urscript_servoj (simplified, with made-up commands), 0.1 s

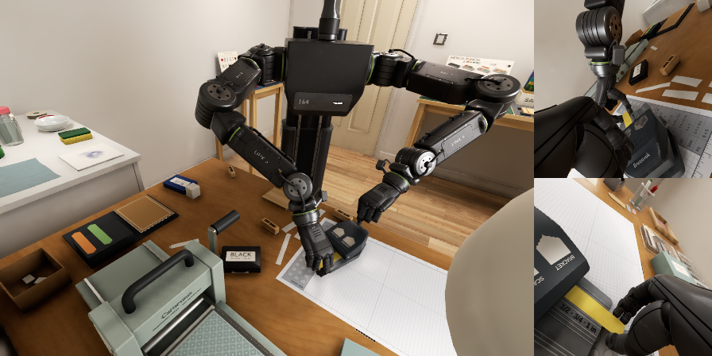R joints 79 26 -111 83 48 -35 56, 584 -55 17, 0 0 -100, 88 47 0, 18, tips 13 24 105, 20 54 105, 6 54 106, -8 34 54, -18 32 49. L joints 87 45 -116 108 59 -17 23, 491 68 80, 10 -16 -98, -50 84 -19, 0, tips 18 -37 67, 14 -40 105, 5 -37 63, -9 -34 55, -19 -32 50. Torso joints 687. Base. Camera 999 -198 520, -85 2 -53, 0 100 4
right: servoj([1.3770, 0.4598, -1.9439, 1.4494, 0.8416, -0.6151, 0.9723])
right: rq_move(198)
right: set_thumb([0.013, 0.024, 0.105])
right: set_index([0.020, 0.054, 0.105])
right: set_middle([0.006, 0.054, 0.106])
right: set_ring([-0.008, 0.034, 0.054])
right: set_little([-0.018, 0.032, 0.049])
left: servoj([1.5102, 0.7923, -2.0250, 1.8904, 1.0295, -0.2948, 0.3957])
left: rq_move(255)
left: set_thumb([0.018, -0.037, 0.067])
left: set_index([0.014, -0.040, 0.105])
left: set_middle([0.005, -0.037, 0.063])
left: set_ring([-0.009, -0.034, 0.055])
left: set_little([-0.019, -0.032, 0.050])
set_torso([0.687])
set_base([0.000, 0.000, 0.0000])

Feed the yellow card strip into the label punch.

right: servoj([1.3738, 0.4568, -1.9422, 1.4496, 0.8357, -0.6181, 0.9773])
right: rq_move(207)
right: set_thumb([0.013, 0.026, 0.105])
right: set_index([0.020, 0.055, 0.105])
right: set_middle([0.005, 0.053, 0.105])
right: set_ring([-0.008, 0.034, 0.055])
left: set_thumb([0.018, -0.037, 0.068])
left: set_little([-0.019, -0.032, 0.051])
